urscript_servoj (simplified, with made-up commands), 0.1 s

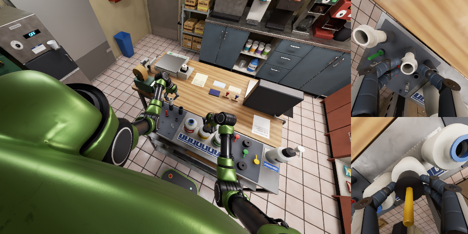R joints -22 9 98 24 -76 142, 526 3 166, 0 0 -100, -50 -87 0, 49, tips 0 -35 145, 12 29 146, -12 33 147. L joints 21 29 69 36 -89 104, 637 371 153, -4 5 -100, 54 -84 -6, 37, tips 0 28 145, 12 -27 146, -12 -27 146. Torso joints 832. Base. Camera 97 33 933, 44 24 -86, 48 -88 0
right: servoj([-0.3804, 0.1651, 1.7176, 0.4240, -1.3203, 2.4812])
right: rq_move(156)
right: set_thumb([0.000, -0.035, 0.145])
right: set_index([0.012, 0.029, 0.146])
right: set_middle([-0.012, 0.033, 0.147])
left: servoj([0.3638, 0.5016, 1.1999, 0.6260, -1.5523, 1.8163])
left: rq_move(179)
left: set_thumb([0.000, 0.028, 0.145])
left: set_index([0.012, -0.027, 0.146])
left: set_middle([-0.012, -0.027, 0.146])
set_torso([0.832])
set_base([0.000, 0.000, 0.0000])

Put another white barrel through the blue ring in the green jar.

right: servoj([-0.4282, 0.1345, 1.7563, 0.2145, -1.2213, 2.8236])
right: rq_move(187)
right: set_thumb([0.000, -0.019, 0.142])
right: set_index([0.012, 0.020, 0.144])
right: set_middle([-0.012, 0.017, 0.144])
left: servoj([0.3649, 0.4992, 1.2041, 0.6265, -1.5539, 1.8163])
left: set_index([0.012, -0.026, 0.146])
set_base([0.000, 0.000, 0.0002])
